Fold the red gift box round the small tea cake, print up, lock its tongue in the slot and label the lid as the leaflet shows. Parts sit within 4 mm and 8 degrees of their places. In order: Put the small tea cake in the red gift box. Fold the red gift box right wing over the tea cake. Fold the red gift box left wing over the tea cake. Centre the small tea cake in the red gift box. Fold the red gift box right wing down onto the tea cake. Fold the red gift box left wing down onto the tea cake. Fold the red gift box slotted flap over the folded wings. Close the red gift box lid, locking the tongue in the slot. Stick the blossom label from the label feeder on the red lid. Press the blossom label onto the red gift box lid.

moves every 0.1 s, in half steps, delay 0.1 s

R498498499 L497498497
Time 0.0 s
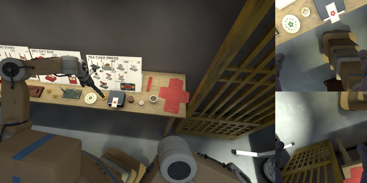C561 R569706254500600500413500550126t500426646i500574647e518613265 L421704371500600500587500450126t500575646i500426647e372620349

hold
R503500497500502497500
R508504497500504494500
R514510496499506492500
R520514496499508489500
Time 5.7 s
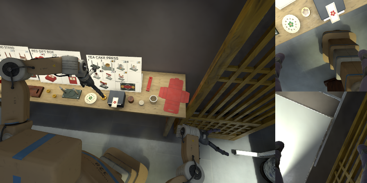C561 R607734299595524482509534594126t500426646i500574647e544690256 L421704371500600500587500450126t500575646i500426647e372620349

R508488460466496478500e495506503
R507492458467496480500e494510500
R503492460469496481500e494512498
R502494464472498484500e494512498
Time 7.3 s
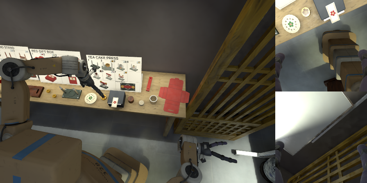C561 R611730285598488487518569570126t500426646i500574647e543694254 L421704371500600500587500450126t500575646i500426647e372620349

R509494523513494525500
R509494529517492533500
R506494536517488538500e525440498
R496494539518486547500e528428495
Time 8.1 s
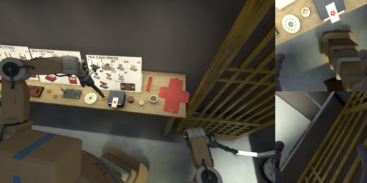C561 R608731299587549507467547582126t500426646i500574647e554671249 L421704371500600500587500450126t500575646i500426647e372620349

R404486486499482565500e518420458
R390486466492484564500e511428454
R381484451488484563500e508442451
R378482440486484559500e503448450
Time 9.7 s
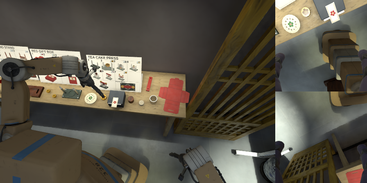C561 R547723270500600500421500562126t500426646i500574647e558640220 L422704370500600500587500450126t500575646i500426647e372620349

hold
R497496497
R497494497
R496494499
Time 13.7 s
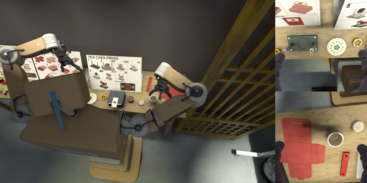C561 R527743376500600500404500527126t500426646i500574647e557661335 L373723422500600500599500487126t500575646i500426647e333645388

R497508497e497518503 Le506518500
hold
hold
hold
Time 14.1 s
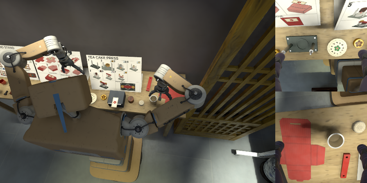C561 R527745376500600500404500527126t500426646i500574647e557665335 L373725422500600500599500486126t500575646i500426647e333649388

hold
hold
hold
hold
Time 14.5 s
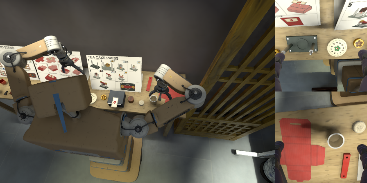C561 R527745376500600500404500527126t500426646i500574647e557665335 L373726422500600500599500486126t500575646i500426647e333649388

hold
hold
hold
hold
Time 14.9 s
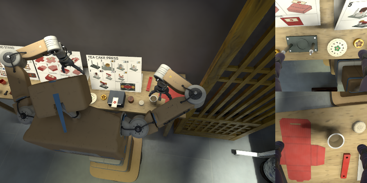C561 R527745376500600500404500527126t500426646i500574647e557665335 L373726422500600500599500486126t500575646i500426647e333649388

hold
hold
R529512522t500505500i500495500e495494509 L510520479500458500500t500495500i500505500e503498500
R560526547e488488516 L524542460500414500500e505488494
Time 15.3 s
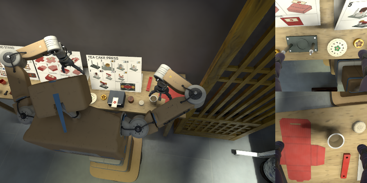C561 R527745376500600500404500527126t500426646i500574647e557665335 L373726422500600500599500486126t500575646i500426647e333649388

R572530557t500505500i500496500e486496525 L528548453500402500500t500495500i500505500e508490497
R574530558t500502501i500496501 L526546451500402500500t500498501i500504501e505512510
R574530558t500512503i500481504 L526548451501398498500t500488503i500519504e504530520
R571532556t500503501i500494502 L526550454500398497500t500497501i500506502e506536521
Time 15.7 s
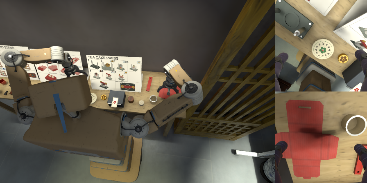C561 R544753389499600499404500527119t500432647i500567647e555664340 L380737412499600500579500561119t500568647i500433647e334649388

R565542551t500511502i500483502 L526550454498400499500t500490502i500517502
R554556544t500498499i500502499e478552550 L525550453498402499500t500505498i500491497
R539576531503502497500t500494498i500510497e481566544 L525564456500408500500
R522582514e485568529 L523576464500424500500
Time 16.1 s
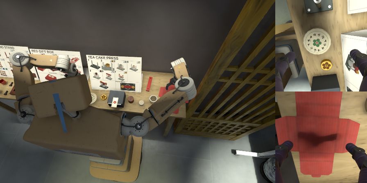C561 R557764400499600499404500527100t500439648i500555650e550671350 L386749402500600500516500599105t500563648i500442649e336657392

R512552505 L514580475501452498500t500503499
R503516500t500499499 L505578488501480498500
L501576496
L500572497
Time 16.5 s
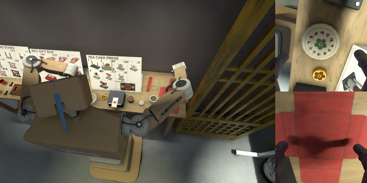C561 R560774401500600500404500528117t500433646i500566647e549680353 L389767398500600500486500599118t500568646i500434647e342670397

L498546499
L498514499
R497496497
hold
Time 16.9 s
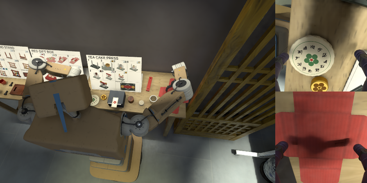C561 R560774402500600500404500528117t500433646i500567647e549680353 L389776398500600500487500599118t500568646i500434647e344678399

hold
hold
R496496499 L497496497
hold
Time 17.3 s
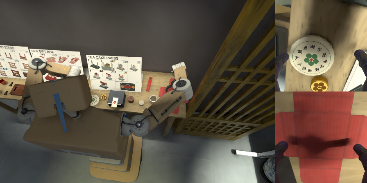C561 R560774402500600500404500528117t500433646i500567647e549680353 L389776398500600500487500599118t500568646i500434647e344677399

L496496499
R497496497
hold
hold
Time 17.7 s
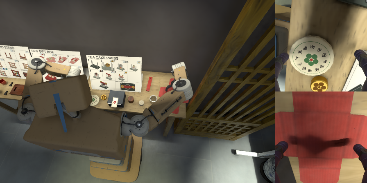C561 R559774402500600500404500528117t500433646i500567647e549680353 L389775398500600500487500599118t500568646i500434647e343677399

R497520497 L514500483
R497542497 L529502472
R498542499 L528510477
R498532499 L519520484498500499500
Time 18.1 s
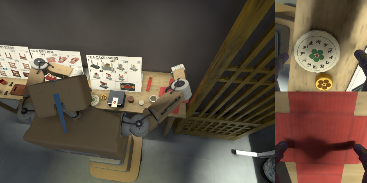C561 R559780402500600499404500528117t500433646i500567647e548683354 L393776395500600500487500599118t500568646i500434647e347678399

R496514499 L508528491
R493502496 L500526494
R485500490500508500500 L497516497
R477500480500518500500 L498504499
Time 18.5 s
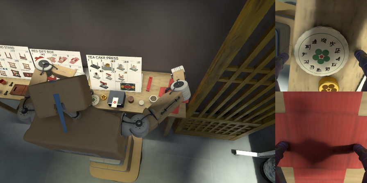C561 R559783402499600500404499529118t500432646i500566647e548686355 L395782393500600499487501599118t500568646i500434647e350683400

R475500473500524497500
R479500469498526499500
R481500467498528499500
R481500467498528499500t500501501
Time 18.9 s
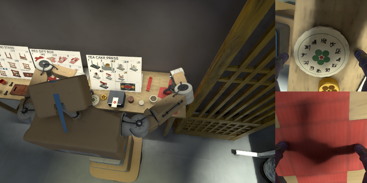C561 R555783397500600500411500546120t500432646i500568646e551686350 L395782393500600500487501599118t500568646i500434647e350683400

R482500466499528502500
R482500466499526502500
R482500466500526500500i500498500
R482500469500526500500
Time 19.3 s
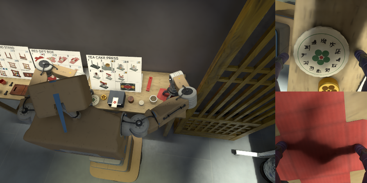C561 R551783391500600500422500563120t500431646i500568646e555686344 L395782393500600499487501599118t500568646i500434647e350683400

R489500480499518502500t500503500
R495500490i500498501
hold
Rt500503501i500497501
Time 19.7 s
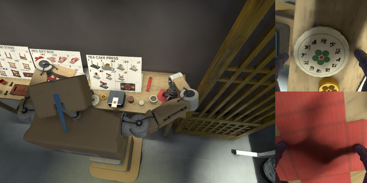C561 R550783388500600500429500571120t500432646i500568646e557686342 L395782393500600499487501599118t500568646i500434647e350683400

hold
hold
R490500494500510500500i500496501
R484500491500518500500
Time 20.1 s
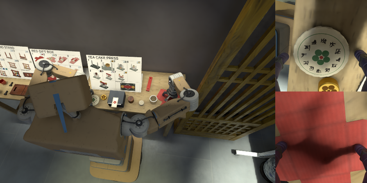C561 R549783388500600500430500571120t500432646i500568646e557686341 L395782393500600499487501599118t500568646i500434647e350683400

R482500490500522500500t500503501
R481500491500522500500t500503501i500498501
R479502490500522500500
R479502490499522502500
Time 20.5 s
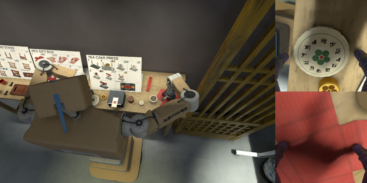C561 R546783387500600501443500582116t500433646i500565647e557687341 L395782393500600500487501599118t500568646i500434647e350683400

R482502490499524502500
R482502490500522500500i500500501
R487502494498514499500
R493502496i500501501
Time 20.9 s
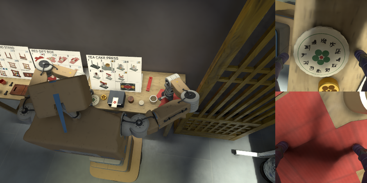C561 R543783385500600501457500590116t500433646i500566647e557687340 L395782393500600499487501599118t500568646i500434647e350683400

R495502496499500502500i500501500
Rt500501500
Rt500500501i500501499
R497500497t500494500i500508499
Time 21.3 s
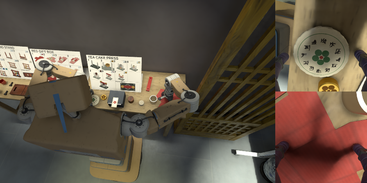C561 R543783385500600500457500590115t500434646i500566647e557688340 L395782393500600499487501599118t500568646i500434647e350683400

R500492500498502499500t500491500i500510499
R507482501500506500500t500490499i500510499
R521482510502514501500t500495499i500503500e498488509
R534490516500524500500t500500499i500499500
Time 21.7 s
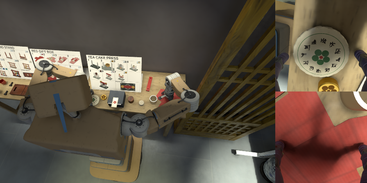C561 R544781386499600500461500592126t500424646i500577646e557687340 L395782393500600500487501599118t500568646i500434647e350683400

R538496520501528498500t500502500i500497501
R536500520501526498500i500498500
R522508511500516500500
R507514504
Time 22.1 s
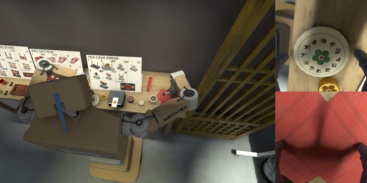C561 R552781390499600500479500598126t500425646i500574647e556686343 L395782393500600499487501599118t500568646i500434647e350683400

R498508499501502498500
R495500496501502498500
R492500493500510500500
R488500490500518500500
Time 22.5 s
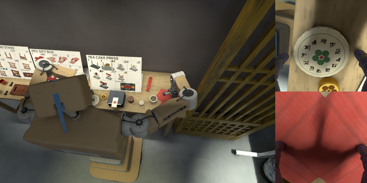C561 R553783391500600500481500598126t500425646i500574646e556687343 L395782393500600500487500599118t500568646i500434647e350683399

R485500487498522499500
R485498487498522499500
R488498490500514500500i500499501
hold
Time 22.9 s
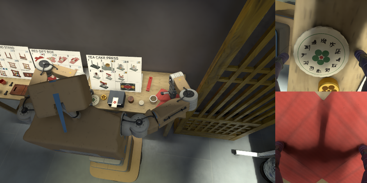C561 R550783389500600500497500600126t500425646i500576646e556688342 L395782393500600499487501599118t500568646i500434647e350683400

Ri500497502
hold
Ri500496501 Lt500494500i500505500
Ri500496501
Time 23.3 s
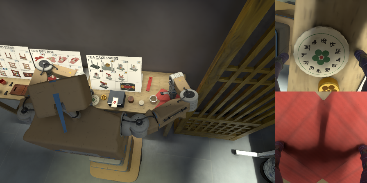C561 R550783389500600500497500600126t500425646i500576646e556688342 L395782393500600500487501599118t500568646i500434647e350683400

Lt500495500i500505500
Li500504500
Ri500496502 Lt500499500i500504500
Lt500498500i500505500
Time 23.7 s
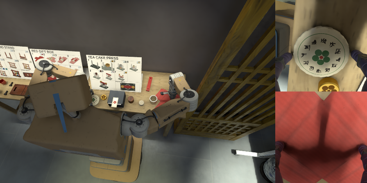C561 R550783389500600500497500600126t500425646i500575646e556688342 L395782393500600500487501599105t500561646i500440647e350683400

Rt500501501 Lt500497500i500505500
Lt500496500i500505500
Ri500495502 Li500499500
Rt500501500 Lt500499500i500504500
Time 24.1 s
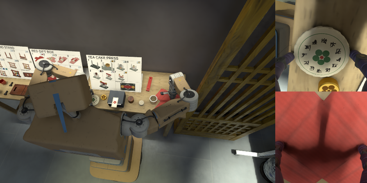C561 R550783389500600500497500600126t500425646i500575647e556688342 L395782393500600500487501599098t500558646i500444647e350683400

Lt500492501i500515501
Ri500495501 Lt500485501i500526500
Lt500482501i500528499
Lt500480500i500529498
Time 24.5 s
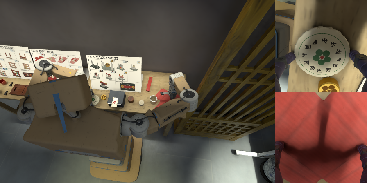C561 R550783389500600500497500600126t500425646i500574647e556688342 L395782393500600500487501599095t500558646i500447647e350683399

Li500528498
hold
hold
R494500495500508500500 L498480499
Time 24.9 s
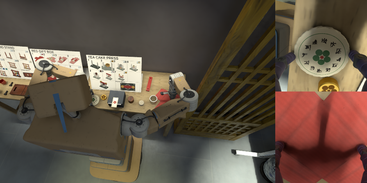C561 R550783389500600500497500600126t500425646i500573646e556688342 L395782393500600500487501599094t500557646i500447647e350683400

R491496495500514500500i500497502 L498460499
R491480495 L498450496
R491460495500500500500 L498444490502502501500
R485440493501480498500i500501500e505468497 L499440480
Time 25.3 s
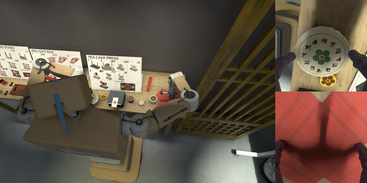C561 R549781388500600500503500600126t500426646i500571648e557688341 L395774393500600500487500599094t500557646i500447647e349678399

R474432488498462499500i500503499e500456497 L499438470500504500500
R463428484498450499500t500499500e497448500 L499436462
R460430482500446500500i500502499e496444499 L499440462500504500500e506448490
R459436480499444502500e496450499 L499464473e511464491
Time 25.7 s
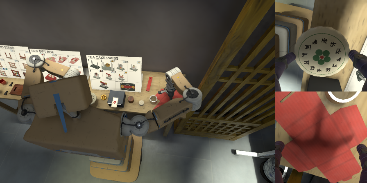C561 R543766386501600501473499596126t500425646i500573647e558679339 L395760387500600501489499599094t500557646i500447647e348669398

R457446479497442500500e493460502 L499488489
R455452479497442500500e492464503
R453456478499442502500e493472502
R454462476500444500500e490470502
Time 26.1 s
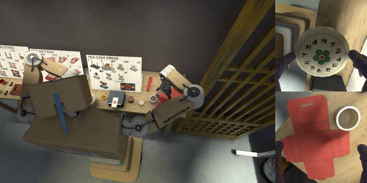C561 R534755382500600500435500576126t500425646i500574647e557669337 L395758384500600501490499600094t500557646i500447647e349664397

R454464476500444500500e488466505
R453464475497444500500e488470508
R456468478497448500500e487472510
R472480486499466502500e492486506
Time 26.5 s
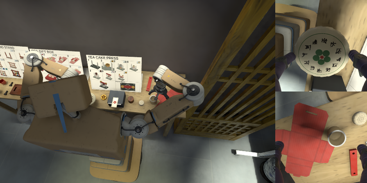C561 R524748377500600500409500542126t500425646i500574647e556662337 L395758384500600501490499600094t500557646i500447647e349664397

hold
hold
R497498497
hold
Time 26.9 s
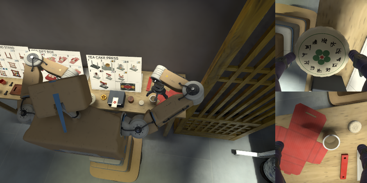C561 R522747376500600500406500533126t500425646i500574647e555661338 L395758384500600501490499600094t500557646i500447647e349664397

B501500500
B502498495
B505493485
B508488474
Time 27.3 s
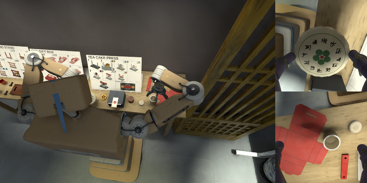C561 R523746375500600500406500534126t500425646i500574647e555661337 L396758385500600501491499600094t500557646i500447647e350664398

B511484464
B514480455
B517475445
B519471439
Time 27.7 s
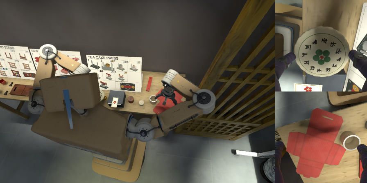C561 R539746367500600500411500545126t500425646i500574647e565661326 L414758392500600500504500600094t500557646i500447647e367664408

B521468432
B522466426
B522465423
B523464423
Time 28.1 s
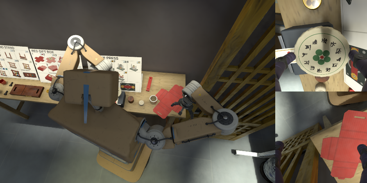C561 R564747347499600500422500563126t500425646i500574647e580661303 L447758398500600500525500597094t500557646i500447647e403664424

B523463423
B522464424
B522467427
B521469432
